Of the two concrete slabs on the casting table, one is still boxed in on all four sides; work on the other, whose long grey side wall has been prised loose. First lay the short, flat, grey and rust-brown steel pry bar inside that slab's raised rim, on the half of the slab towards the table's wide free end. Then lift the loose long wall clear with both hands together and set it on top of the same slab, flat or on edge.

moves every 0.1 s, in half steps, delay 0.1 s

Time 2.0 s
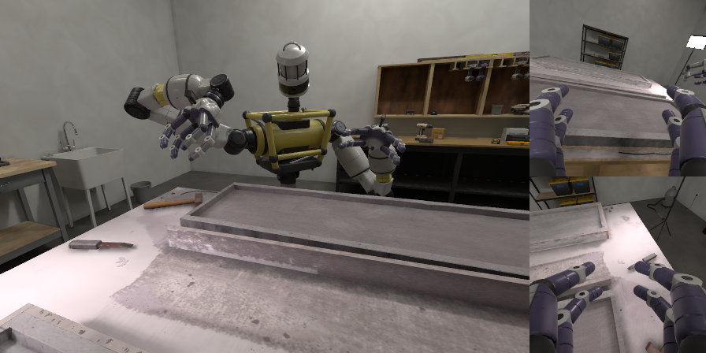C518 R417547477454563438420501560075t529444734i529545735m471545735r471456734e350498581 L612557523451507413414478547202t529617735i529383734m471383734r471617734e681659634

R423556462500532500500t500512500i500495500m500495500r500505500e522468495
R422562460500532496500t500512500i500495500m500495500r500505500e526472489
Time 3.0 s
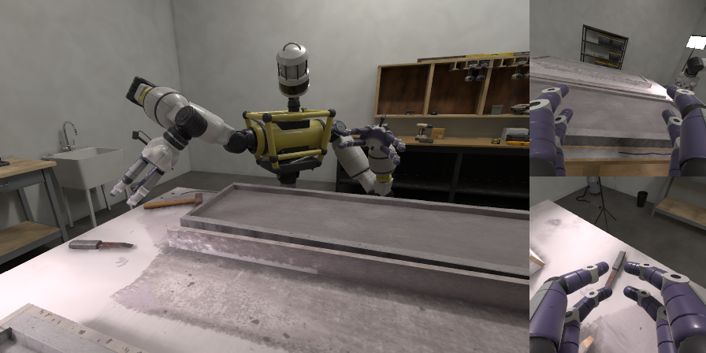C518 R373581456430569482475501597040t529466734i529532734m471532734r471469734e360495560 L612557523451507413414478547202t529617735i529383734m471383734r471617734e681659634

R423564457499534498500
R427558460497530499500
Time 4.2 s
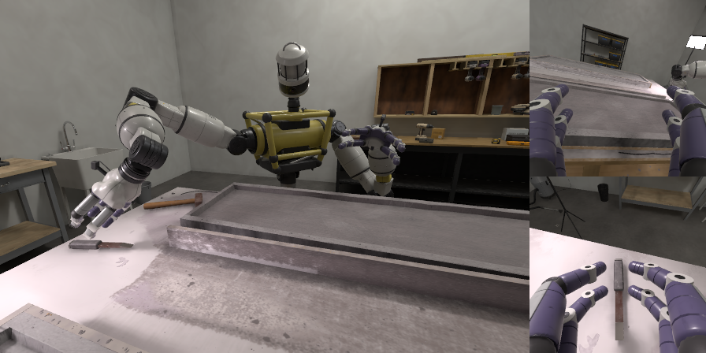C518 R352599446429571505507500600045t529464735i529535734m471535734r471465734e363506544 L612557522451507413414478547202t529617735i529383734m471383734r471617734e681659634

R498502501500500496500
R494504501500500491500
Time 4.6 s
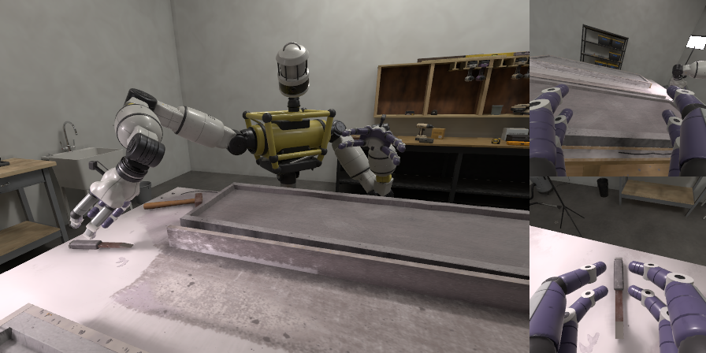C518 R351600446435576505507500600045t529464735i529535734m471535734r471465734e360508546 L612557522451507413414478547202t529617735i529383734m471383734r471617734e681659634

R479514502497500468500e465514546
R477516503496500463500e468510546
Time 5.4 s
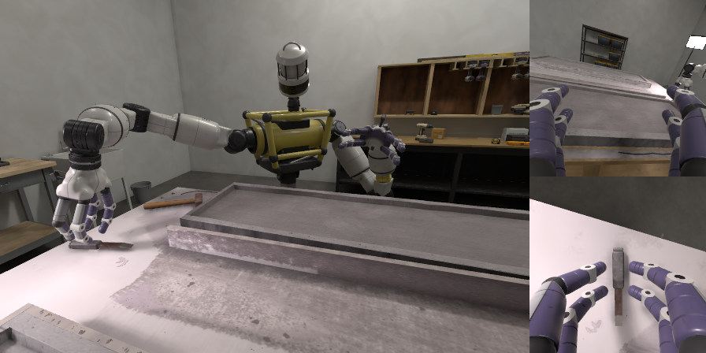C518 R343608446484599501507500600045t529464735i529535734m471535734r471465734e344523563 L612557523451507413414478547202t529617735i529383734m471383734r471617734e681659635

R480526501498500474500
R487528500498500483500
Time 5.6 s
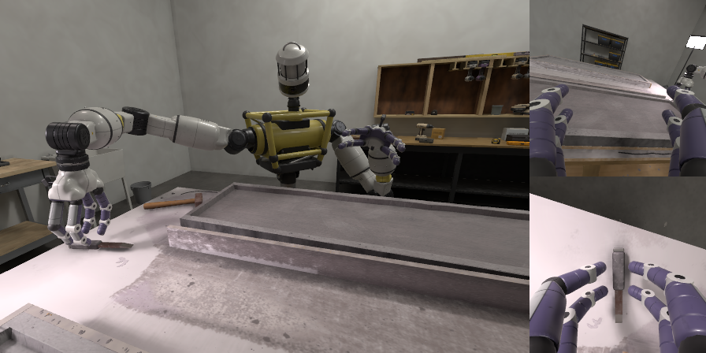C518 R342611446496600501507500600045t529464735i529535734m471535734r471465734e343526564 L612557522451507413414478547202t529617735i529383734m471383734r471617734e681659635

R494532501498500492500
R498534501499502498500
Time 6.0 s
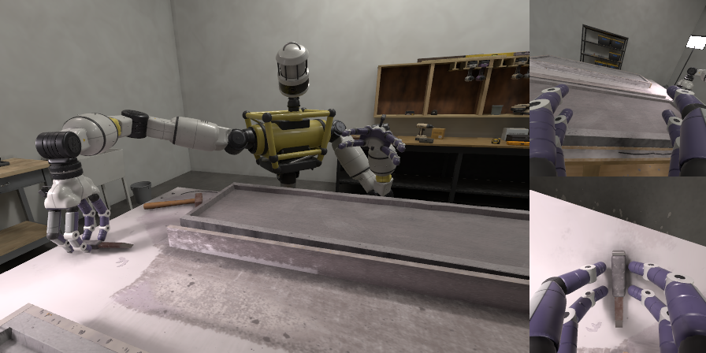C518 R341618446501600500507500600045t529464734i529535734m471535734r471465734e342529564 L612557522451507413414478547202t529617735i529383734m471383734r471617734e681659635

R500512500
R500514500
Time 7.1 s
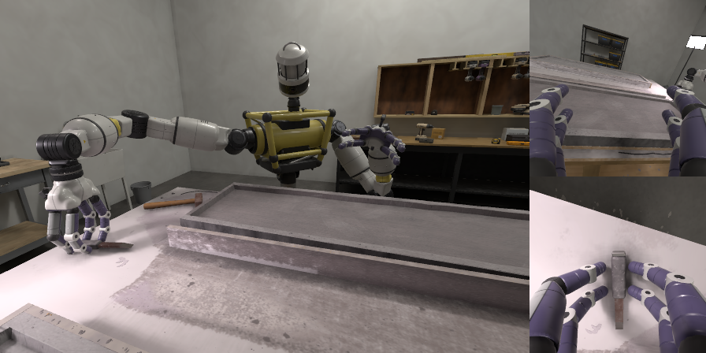C518 R341618446500600500507500600041t529467735i529534735m471534735r471466735e342528564 L612557522451507413414478547202t529617735i529383734m471383734r471617734e681659635

Rt500505500i500495500m500495500r500505500
Rt500505500i500495500m500495500r500505500
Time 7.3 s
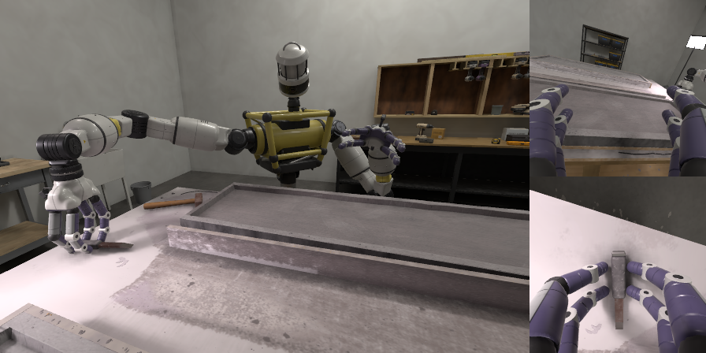C518 R341618446500600500507500600036t529470734i529531734m471531735r471469734e342528564 L612557523451507413414478547202t529617735i529383734m471383734r471617734e681659635

Rt500505500i500495500m500495500r500505500
Rt500505500i500501500m500501500r500505500
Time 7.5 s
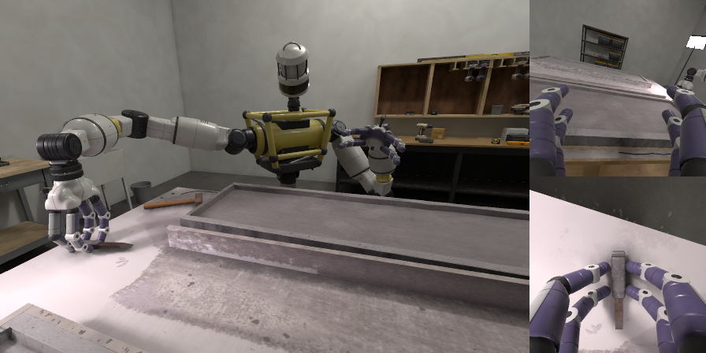C518 R341618447500600500507500600030t529473734i529529735m471529735r471472734e342528564 L612557523451507413414478547202t529617735i529383734m471383734r471617734e681659635

R499502498t500499500i500501500m500501500r500505500
Rt500503499i500495499m500495499r500503499
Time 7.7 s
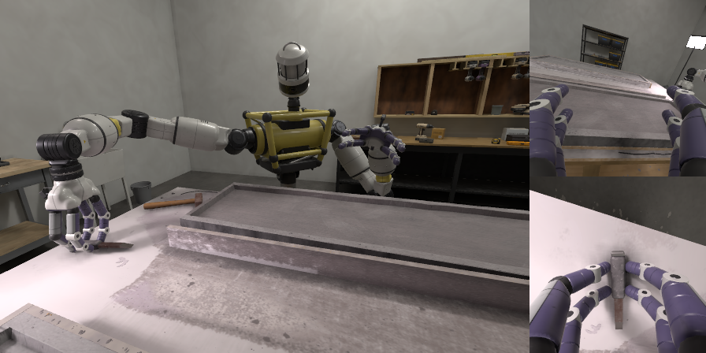C518 R341618446500600500507500600029t529475735i529529735m471529735r471474735e342528564 L612557523451507413414478547202t529617735i529383734m471383734r471617734e681659635

Rt500508497i500484495m500484495r500511496
Rt500515495i500476492m500476492r500520492
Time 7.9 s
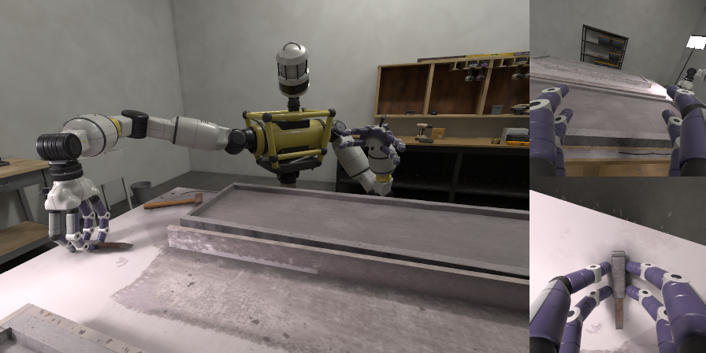C518 R341618446500600500507500600028t529475734i529528735m471529735r471475735e342528564 L612557523451507413414478547202t529617735i529383734m471383734r471617734e681659635

Rt500517493i500475490m500475490r500524490
Ri500477491m500476491
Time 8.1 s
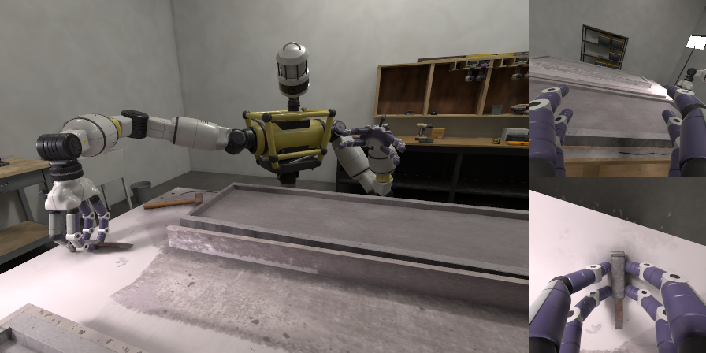C518 R341618446500600500507500600025t529476734i529526734m471526734r471476734e342528564 L612557523451507413414478547202t529617735i529383734m471383734r471617734e681659635

Ri500477491
R500498500t500516494 L499500498t500494500i500506500m500506500r500494500
R500494500 L497500495501498502500t500488500i500512500m500512500r500488500
R501484502 L495502487505498504500t500489500i500512500m500512500r500488500
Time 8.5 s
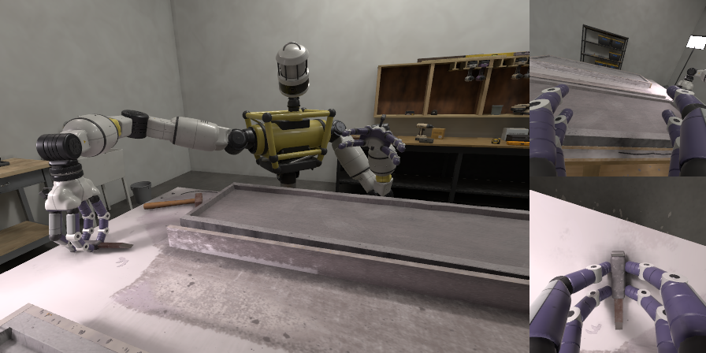C518 R341618446500600500507500600025t529476734i529526734m471526734r471476734e342528564 L612557522451507413414478546200t529613735i529387735m471387735r471613735e680659634

R505464502 L492504477508496507500t500491500i500511500m500511500r500489500
R510442502 L489504467510492511500t500494500i500511500m500511500r500489500
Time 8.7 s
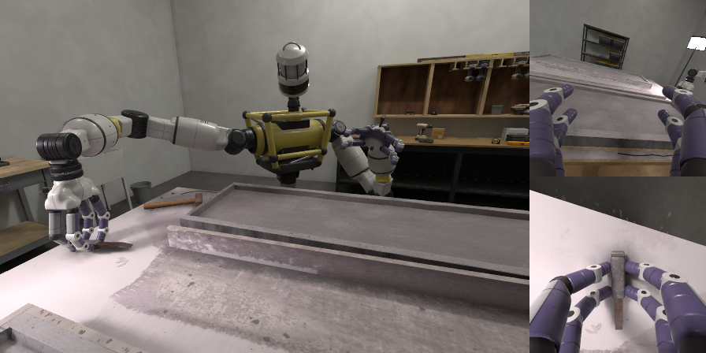C518 R341616447500600500507500600025t529476734i529526734m471526734r471476734e342527565 L611557520452508413414475545183t529605735i529396735m471396735r471604735e679659632

R517422502 L486504460514490513500t500495500i500511500m500511500r500489500
R523410506 L485506454516490514500t500494500i500511500m500511500r500489500
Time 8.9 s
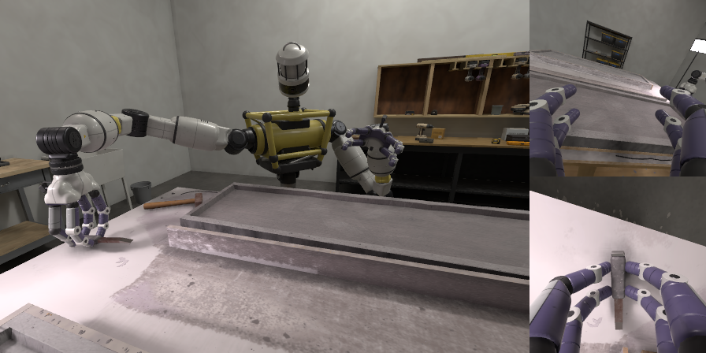C518 R342609447500600500507500600025t529476734i529526734m471526734r471476734e343525565 L610558516454509412414469541172t529600735i529403735m471403735r471597735e675658627

R537408505e507482501 L485506451517488516500t500493500i500511500m500511500r500489500e456488442
R552422509 L484506452516488514500t500492500i500511500m500511500r500489500e452488444
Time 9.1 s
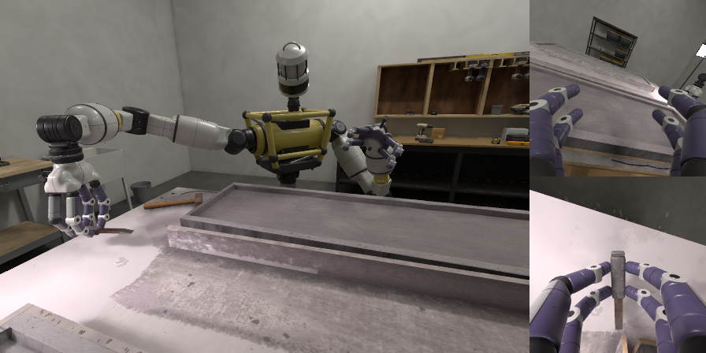C518 R345599447499600500507501600025t529476734i529526734m471526734r471476734e343522566 L609559511457512411415462536161t529596735i529410735m471410735r471590735e671657621

R567444512502502499500 L481506451516488514500t500492500i500511500m500511500r500489500
R582462513502506499500 L483504450516488514500t500491500i500511500m500511500r500489500
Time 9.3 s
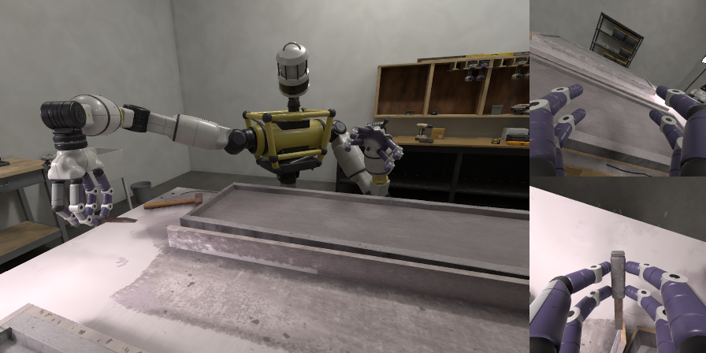C518 R351591448499600499508501600025t529476734i529526734m471526734r471476734e344520566 L607559505459516410416455530149t529591735i529417735m471417735r471583735e666655615

R597478517501506497500 L485506451517488516500t500491500i500512500m500512500r500488500
R607490518500506496500 L485506451516488514500t500491500i500512500m500512500r500488500
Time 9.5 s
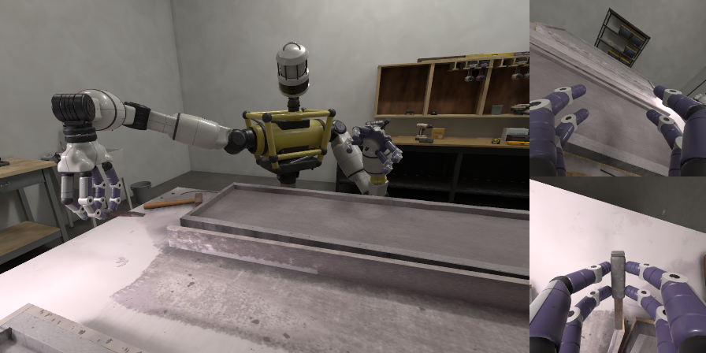C518 R361588450498600499510501599025t529476734i529526734m471526734r471476734e345517566 L605560500462519409418448523136t529585735i529424735m471424735r471576735e662653610

R610496519502506495500 L483506450516488514500t500491500i500512500m500512500r500488500
R610494519502506495500 L483504450516486514500t500490500i500512500m500512500r500488500e451480454
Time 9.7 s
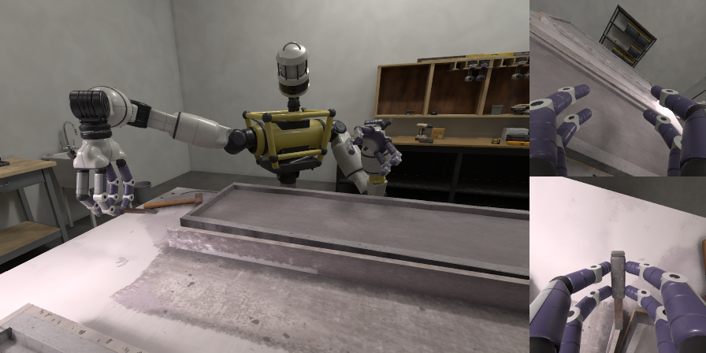C518 R373587452498600499513501599025t529476734i529526734m471526734r471476734e346515566 L604561494465523409420442517123t529579735i529431735m471431735r471569735e658651605

R611494518502508495500 L485506449517486516500t500490500i500512500m500512500r500488500e449480455
R608494520502508495500 L484504452515488515500t500491500i500512500m500512500r500488500e454480461
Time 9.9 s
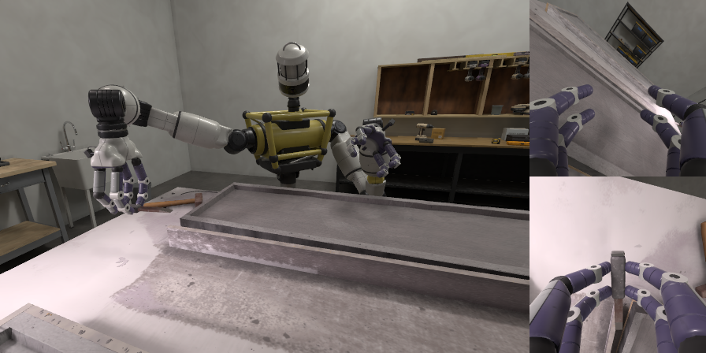C518 R385587454498600499515501599025t529476734i529526734m471526734r471476734e347513565 L602562489467527409423436509109t529573735i529438735m471438735r471562735e652649600

R610496519502506495500 L485504451515488515500t500489500i500512500m500512500r500488500e462476462
R611496518502506495500 L483506450516488514500t500488500i500512500m500512500r500488500e483468464
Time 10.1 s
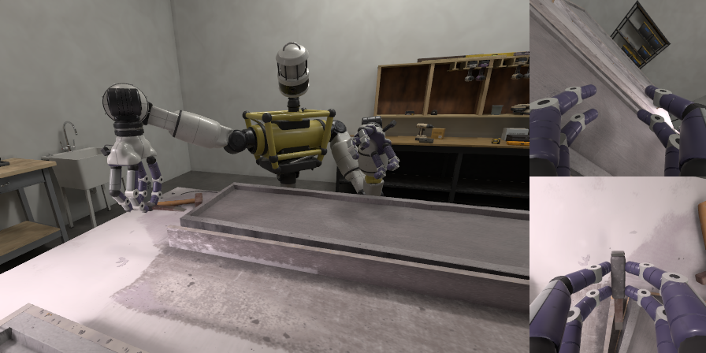C518 R396586456498600500519501598025t529476734i529526734m471526734r471476734e349511563 L600563483469530410427431502096t529567735i529446735m471446735r471554735e648646596

R610498519501506493500 L485506449516488514500t500488500i500512500m500512500r500488500e508460468
R610498519501506493500 L485504449515488515500t500488500i500511500m500511500r500489500e521456471
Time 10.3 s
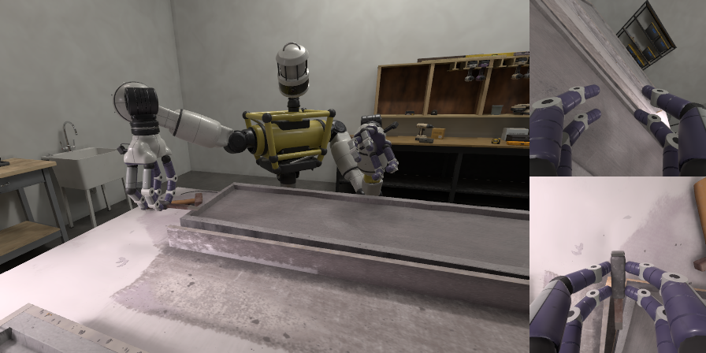C518 R408586459497600500521501598025t529476734i529526734m471526734r471476734e352507560 L598564478471534411431428494080t529559735i529453735m471453735r471547735e648642592

R610500519499506494500 L485504451516488517500t500487500i500506500m500506500r500494500e523454472
R609502517499508494500 L486506453516490517500t500487500i500504500m500504500r500496500e522454473
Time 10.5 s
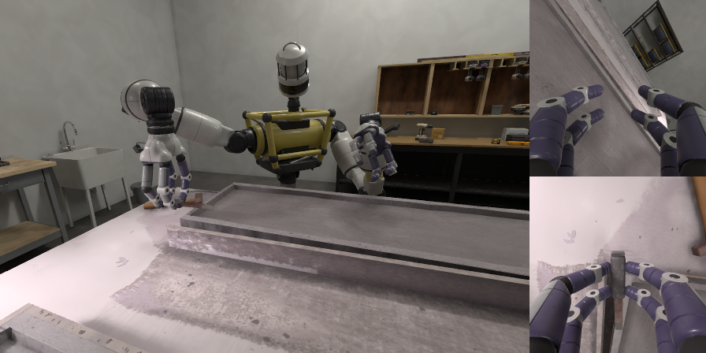C518 R420586461497600500523501597025t529476734i529526734m471526734r471476734e356503557 L597564472474538411436424486066t529551735i529460735m471460735r471540735e650636589

R610502519501508493500 L485504451515490515500t500499499e519452472
R608502520501506493500 L485504451515490515500t500496499i500509498m500509498r500491498e517452473
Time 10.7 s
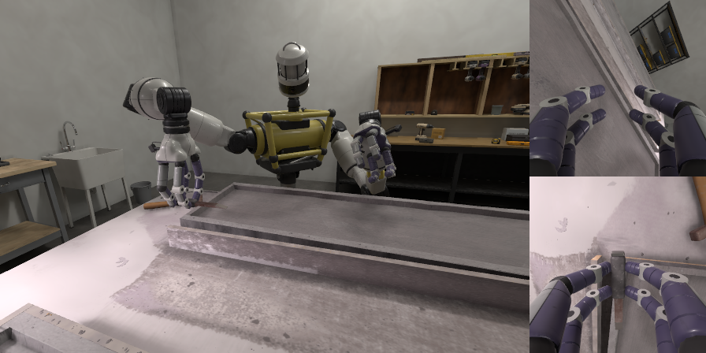C518 R432587463497600500527501596025t529476734i529526734m471526734r471476734e361497554 L595565467475542413442422479056t529543735i529462735m471462735r471538735e652631585

R609502517501506493500 L485506449516492517500t500495500i500501500m500501500r500499500e518450475
R606502516501506493500 L487506450516492517500t500493499i500507498m500507498r500493498e516450475
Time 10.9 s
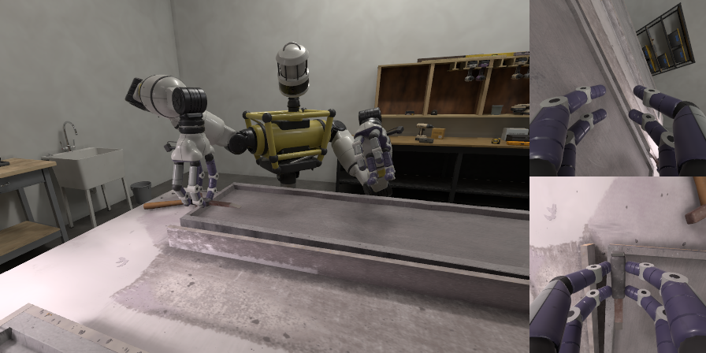C518 R444587465497600500529501596025t529476734i529526734m471526734r471476734e368491551 L593566461476547415447420471052t529543734i529466734m471466734r471534734e653625582

R607504518501506493500 L487504450513490516500t500488497i500513496m500513496r500487496e515450476
R602510518499506494500 L485504449513490516500t500499501i500496501m500496501r500504501e513448477
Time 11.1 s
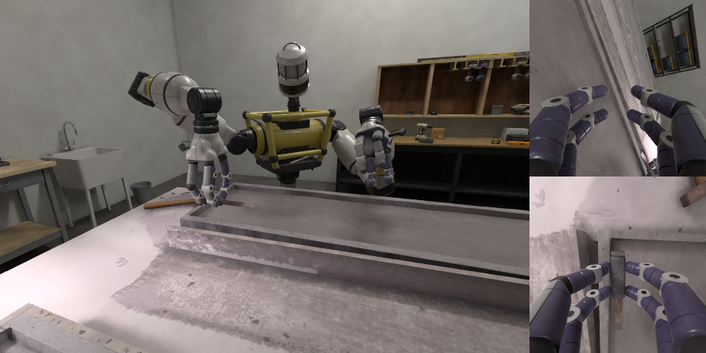C518 R455588467498600500531500595025t529476734i529526734m471526734r471476734e375486547 L592567455476551417453419464045t529538734i529468733m471468733r471532733e655619579

R590522516499506494500 L485504451514490518500t500502501e508448477
R575536513 L485504451514490518500e492454477
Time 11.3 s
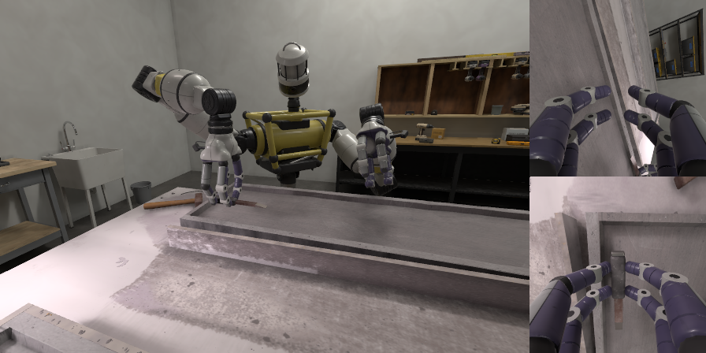C518 R466590469497600500534501594025t529476734i529526734m471526734r471476734e382482544 L590568450477554419460419457040t529535734i529469733m471469733r471531733e655612576

R549548508501502493500 L485504451513490516500e491456478
R534554505 L483504450513490516500i500499500m500499500r500501500e492450477
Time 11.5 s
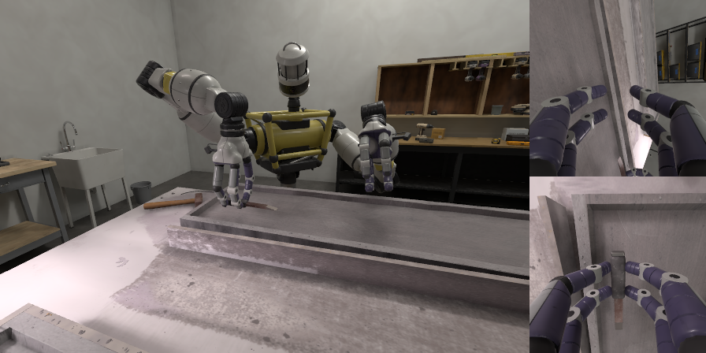C518 R474594471497600500535501594025t529476734i529526734m471526734r471476734e387480540 L588569445477558422467419451049t529538734i529463735m471463735r471537735e653607573

R520548503 L490504455512492514500e492458481
R510534502 L490502464509494513500e497464486
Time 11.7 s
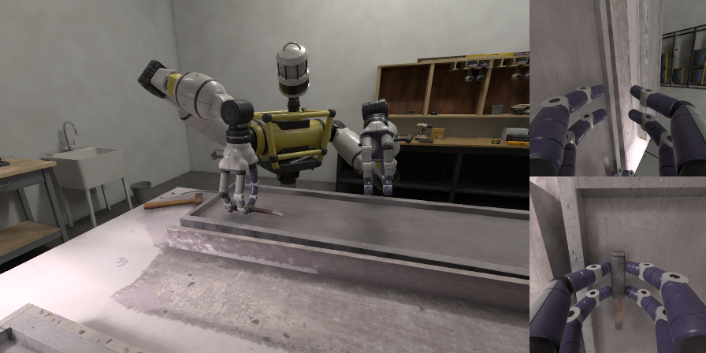C518 R477600471498600501535500594025t529476734i529526734m471526734r471476734e388481538 L587569439477561424473421445050t529538734i529462735m471462735r471538735e652601570

R503520501 L494500476505496509500e507470492
R500510500 L497500486503496505500e510480497
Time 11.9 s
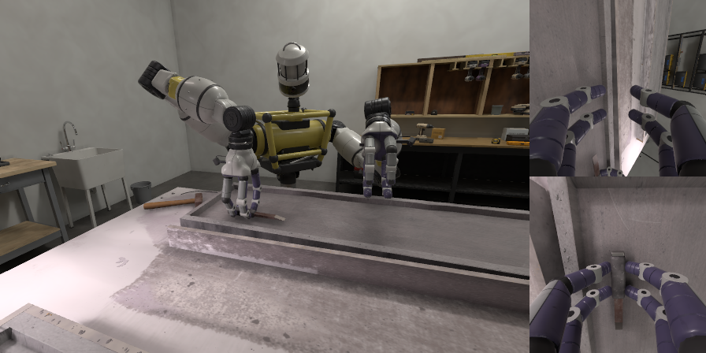C518 R477604471499600501535500594025t529476734i529526734m471526734r471476734e388483537 L586570436476563426478422441050t529538734i529462735m471462735r471538735e652598569

L499500494e509490500
hold
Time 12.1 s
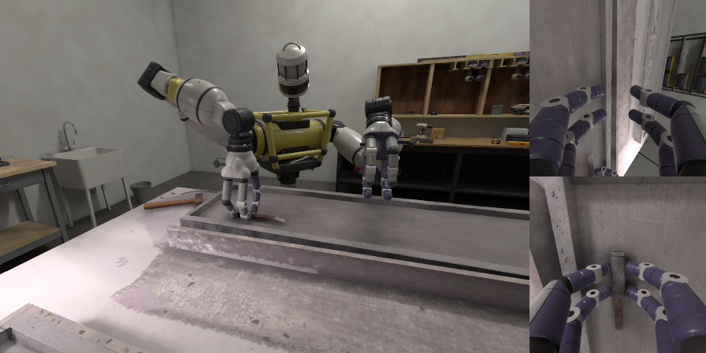C518 R477605471500600500535500594025t529476734i529526734m471526734r471476734e387483537 L585570434476564427480423440050t529538734i529462735m471462735r471538735e653596569

hold
hold
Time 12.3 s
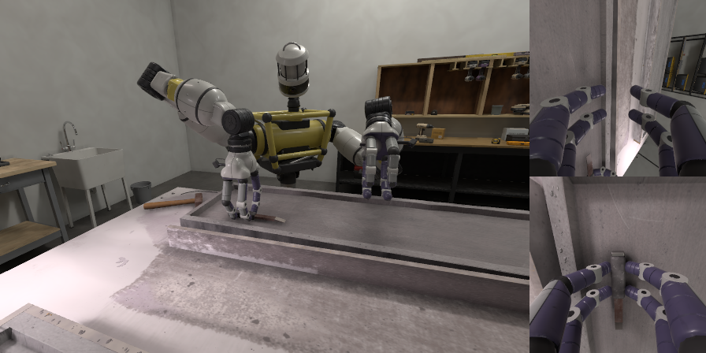C518 R477605471500600500535500594025t529476734i529526734m471526734r471476734e387483537 L585570434476563426480423440050t529538734i529462735m471462735r471538735e653596569

R500500500t500508497i500488496m500488496r500512496
Rt500499500i500499500m500499500r500501500
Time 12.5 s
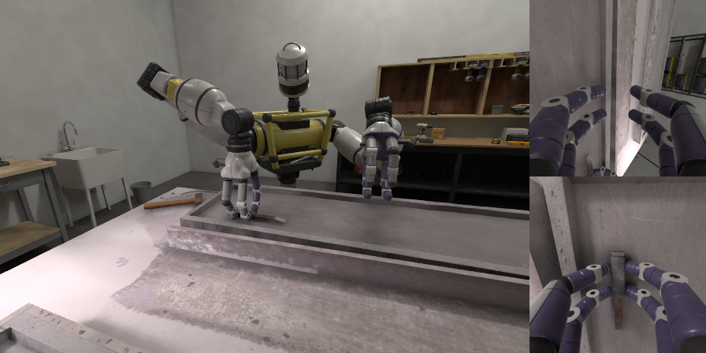C518 R477605471500600500535500594025t529476734i529527734m471526734r471476734e387483537 L585570434476563426480422440050t529538734i529462735m471462735r471538735e654596569

Rt500498500i500502500m500502500r500498500
Rt500496500i500504500m500504500r500496500
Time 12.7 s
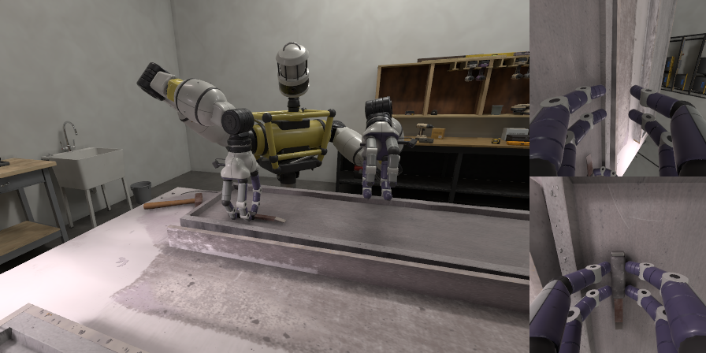C518 R477605471500600500535500594028t529474734i529528735m471528735r471474735e387483537 L585570434476563426480422440050t529538734i529462735m471462735r471538735e654596569

Rt500491500i500509500m500509500r500490500
Rt500491500i500509500m500509500r500490500
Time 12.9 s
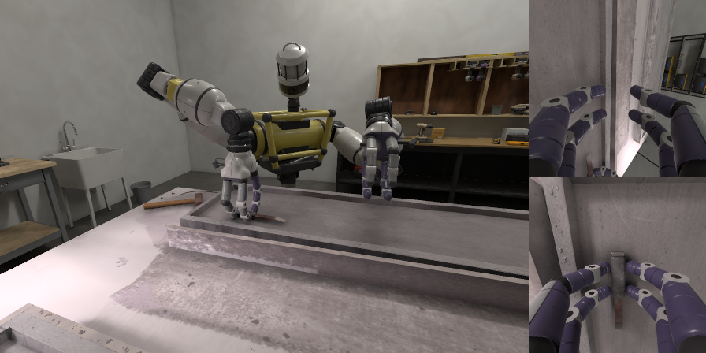C518 R477605471500600500535500594035t529470734i529531734m471531734r471471734e387483537 L585570434476563426480422440050t529538734i529462735m471462735r471538735e654596569

Rt500494500i500505500m500505500r500493500
Ri500501500m500501500r500498500
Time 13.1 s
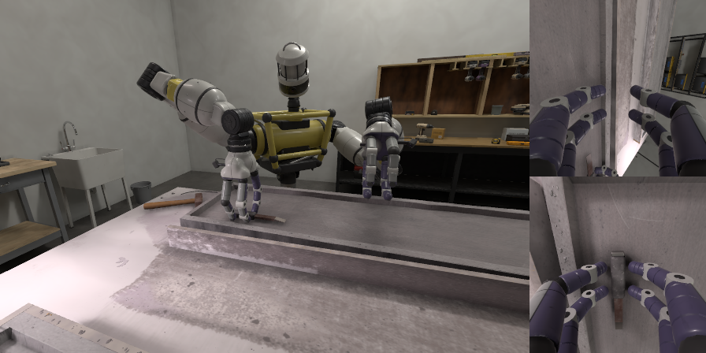C518 R477605471500600500535500594046t529464734i529537735m471537735r471464734e387483537 L585570434475563426480422440050t529538734i529462735m471462735r471538735e654596569

R500494500m500499500 L501502497
R500484500 L499504494
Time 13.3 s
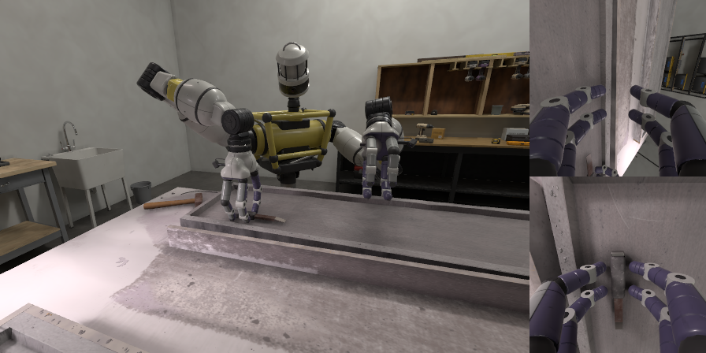C518 R477604471500600500535500594046t529464734i529536735m471536735r471464734e387483537 L586570434476563426480422440050t529538734i529462735m471462735r471538735e654596569

R497470499498500501500 L495508487502500499500
R491456496496500502500 L491514480504500498500
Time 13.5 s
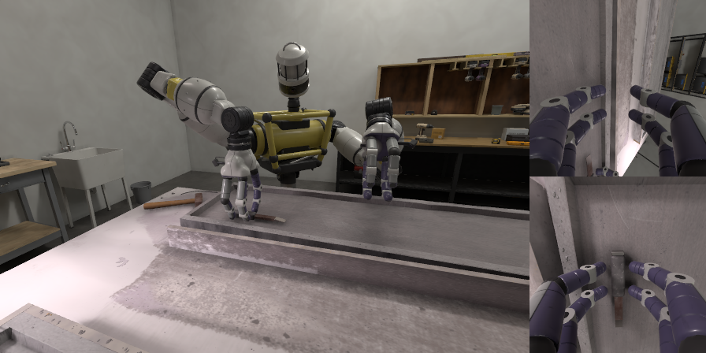C518 R477601471500600500535500594046t529464734i529536735m471536735r471464734e387482539 L585571433476564427480423440050t529538734i529462735m471462735r471538735e653596569

R478448489490500503500t500504500i500495500m500495500r500505500 L490520473504500498500
R463446481483500502500 L489524467505500497500
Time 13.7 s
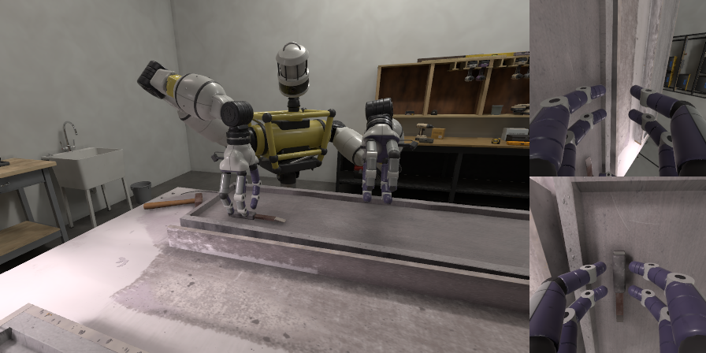C518 R475596470499600496535504594044t529465734i529535735m471535735r471465734e385481542 L584573430476565428479424438050t529538734i529462735m471462735r471538735e651594568

R443454474477498503500t500504500i500495500m500495500r500505500 L488526464506500499500e495468491
R426466467470498507500t500504500i500495500m500495500r500505500 L484526465504498498500e502462490
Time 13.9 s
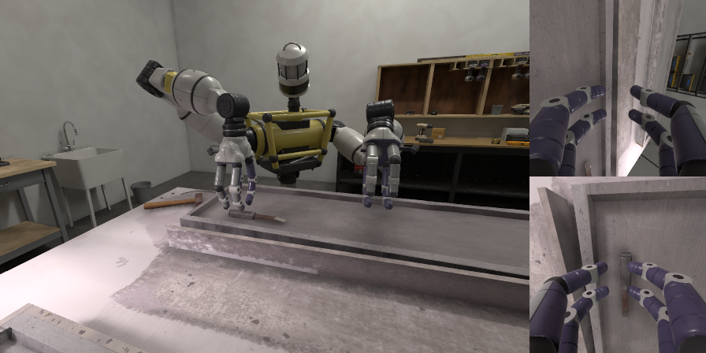C518 R469590467499599488534512593038t529468734i529532735m471531735r471469734e380481548 L583576426476567430478426436050t529538734i529462735m471462735r471538735e650590567

R419476459470500507500t500502499i500496499m500496499r500503499 L488526464504498498500e488472490
R417482458476500506500t500510497i500485495m500485495r500515495 L488526465504500498500e473480487
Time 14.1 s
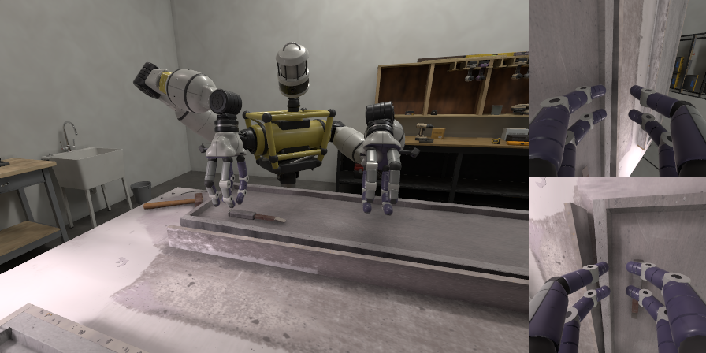C518 R460587462497597476534523591033t529470734i529529734m471529734r471471734e373483554 L581579422477569431478427435050t529538734i529462735m471462735r471538735e648587565

R413494456491498505500t500503500i500495499m500495499r500505499 L488524464505500497500e475476491
R411504452506498503500t500508498i500488496m500488496r500512496 L488528464505500497500e484464491
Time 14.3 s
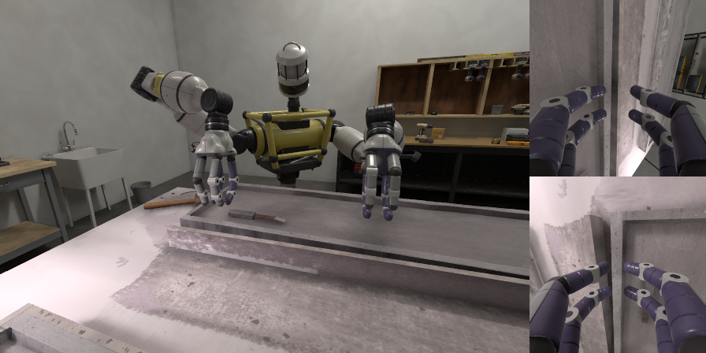C518 R451586457497596472532527591019t529476732i529521732m471520732r471480731e367487558 L580582418477571433477429433050t529538734i529462735m471462735r471538735e645584564

R414512448520500499500t500496502i500507503m500507503r500493503 L488526464504500498500e489462492
R416518447529500498500 L490526464504498498500e475470491
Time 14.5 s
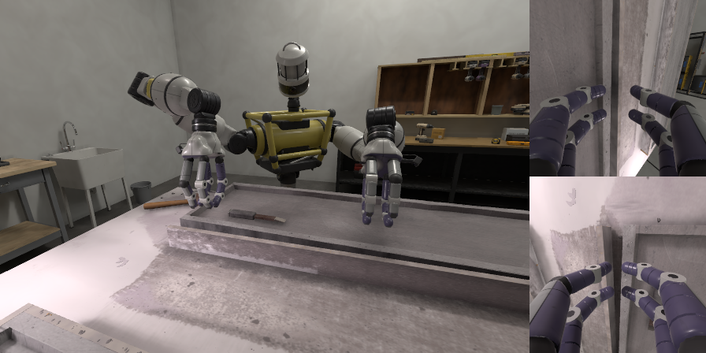C518 R442587452498598479532521593016t529477732i529519731m471519731r471481731e364492556 L579585414478572435477431432050t529538734i529462735m471462735r471538735e643579563

R423520453530500498500m500509503 L490522469504498498500
R438518460525500500500 L490518476502500499500
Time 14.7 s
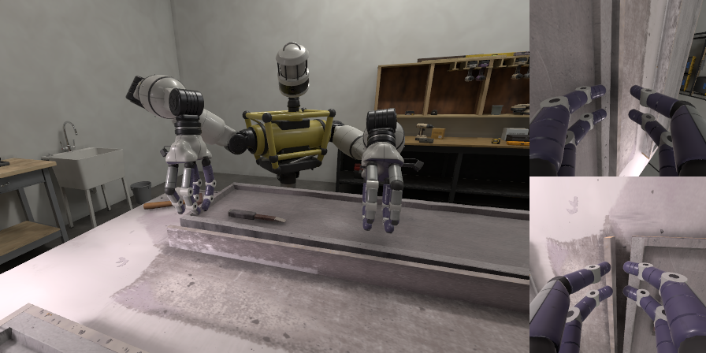C518 R434589447501600491531508595028t529472734i529527734m471526734r471474734e365496550 L577588411479574436476433430050t529538734i529462735m471462735r471538735e639576562

R458512477517502502500 L496510484500500500500
R479504486508502502500 L498504492
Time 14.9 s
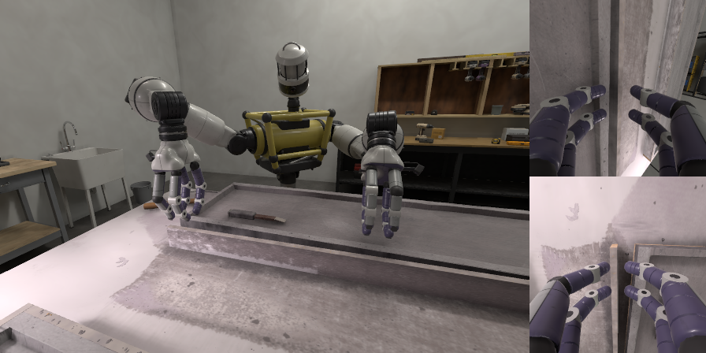C518 R429590444502600499532500595029t529472734i529527734m471527734r471473734e367497546 L577589409478575437476433429050t529538734i529462735m471462735r471538735e637574561

R492502493 L501502497
R496502497
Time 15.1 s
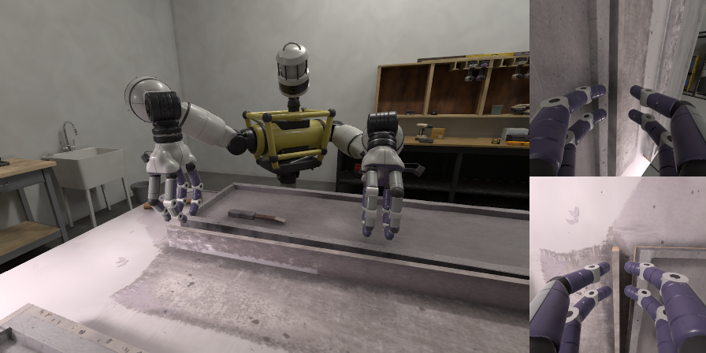C518 R427591444502600501532499595029t529472734i529527734m471527734r471473734e368497545 L577590408478574437476433429050t529538734i529462735m471462735r471538735e637574561

hold
hold
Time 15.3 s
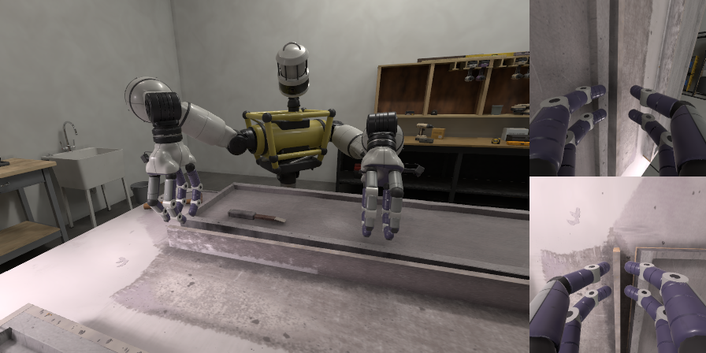C518 R427591443501600500532500595029t529472734i529527734m471527734r471473734e368497545 L577590408479574436476433430050t529538734i529462735m471462735r471538735e637575561

L499500498
hold
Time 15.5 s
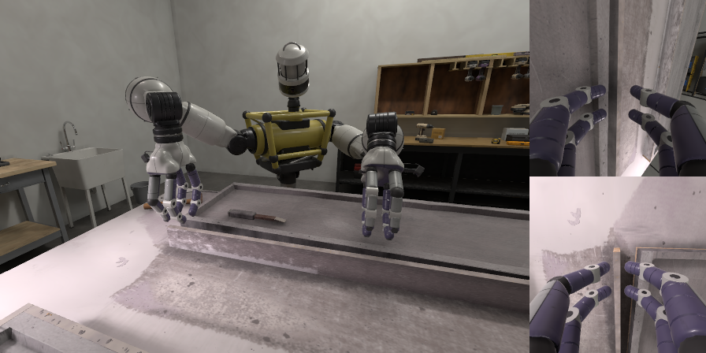C518 R427591443500600500532500595029t529472734i529527734m471527734r471473734e368496545 L577590408479574436476433430050t529538734i529462735m471462735r471538735e637575561

hold
hold
R500508500
